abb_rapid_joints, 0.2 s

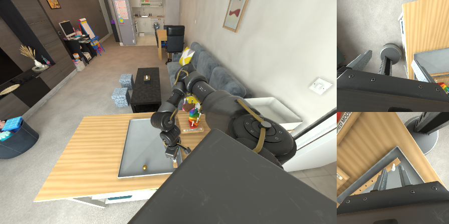R joints 85 37 -126 137 -68 -21 -18, 275 -284 122, -16 -8 -98, -40 92 -1, 32. L joints 137 40 -125 120 -71 29 -170, 450 299 429, 0 0 -100, 44 -90 0, 110. Torso joints 918. Base. Head -45 45. Camera 108 -58 756, 50 -50 -71, -71 -71 0
T_ROB_R: MoveAbsJ [85.0,36.9,-125.8,136.7,-68.0,-20.8,-18.0], vmax, fine, tool0;
T_ROB_R: g_MoveTo 31.6;
T_ROB_L: MoveAbsJ [137.4,39.8,-125.2,119.8,-70.6,29.2,-169.7], vmax, fine, tool0;
T_ROB_L: g_MoveTo 110.0;
Set_torso [917.6];
Set_base [0.0,0.0,0.0];
Set_head [-45.0,44.9];

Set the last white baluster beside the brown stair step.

T_ROB_R: MoveAbsJ [82.7,37.2,-125.9,134.1,-67.1,-22.1,-20.6], vmax, fine, tool0;
T_ROB_L: MoveAbsJ [137.3,39.7,-125.2,119.8,-70.6,29.2,-169.7], vmax, fine, tool0;
